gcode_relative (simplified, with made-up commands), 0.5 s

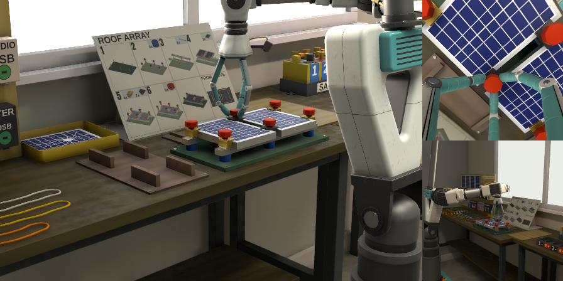R 588 -154 71, 0 0 -100, -33 94 0, 24, tips 0 -18 198, 17 9 199, -14 11 199. Base. Camera -685 1087 525, 71 -64 -29, -67 -74 0

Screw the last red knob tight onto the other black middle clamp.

G91 G1 X0.6 Y0.0 Z-0.2 A0.1 B0.1 C-36.5 S26.2
M100 (thumb) 0.0 -24.7 8.9
M100 (index) 34.5 15.9 15.2
M100 (middle) -32.8 18.7 15.5
